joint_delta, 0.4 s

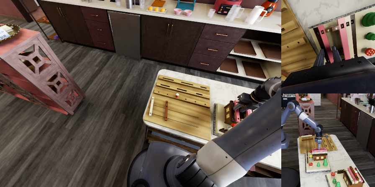R joints 30 48 72 0 60 -29, 517 -265 136, 0 0 -100, -2 -100 0, 27. Torso joints 537. Base. Camera 8 179 752, 53 21 -82, 37 -93 0

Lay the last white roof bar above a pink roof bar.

R430426612500462557505 B500500500
